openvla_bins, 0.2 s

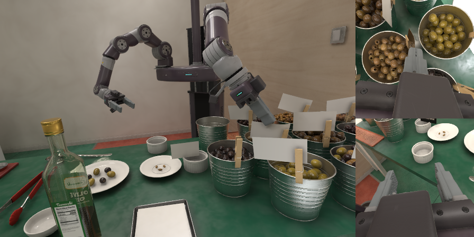R -257 -57 970, 76 45 -48, -63 28 -73, 68. L 246 2 528, 62 78 3, -50 43 -76, 0. Camera 376, -7 -95 -29

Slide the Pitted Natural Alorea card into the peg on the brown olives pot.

128 128 128 128 128 128 184 128 127 128 128 128 128 0
